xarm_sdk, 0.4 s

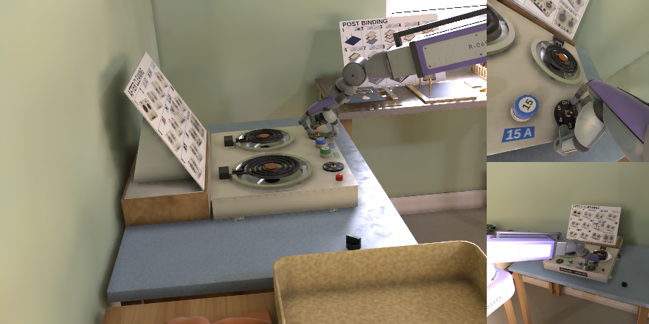R 622 -231 61, 0 0 -100, 90 -43 0, 23, tips 15 18 107, 16 79 106, 7 33 70, -8 29 64, -17 31 57. Base. Camera 662 1345 662, 11 -91 -39, -99 -9 -8
arm.set_servo_cartesian([621.8, -231.3, 61.3, -179.8, -0.1, 64.2])
arm.set_gripper_position(207)
arm.move_thumb(15.3, 18.2, 106.7)
arm.move_index(16.2, 79.2, 105.5)
arm.move_middle(7.2, 32.6, 69.8)
arm.move_ring(-7.9, 28.6, 64.2)
arm.move_little(-17.5, 30.7, 56.6)
base.move(0.0, 0.0, 0.0)

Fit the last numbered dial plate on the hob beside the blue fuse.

arm.set_servo_cartesian([621.8, -231.6, 64.1, -179.8, -0.1, 64.2])
arm.set_gripper_position(262)
arm.move_thumb(14.3, 13.9, 108.8)
arm.move_index(15.3, 82.2, 110.3)
arm.move_middle(7.2, 32.6, 71.8)
arm.move_ring(-8.4, 28.6, 65.3)
arm.move_little(-16.8, 30.7, 58.4)
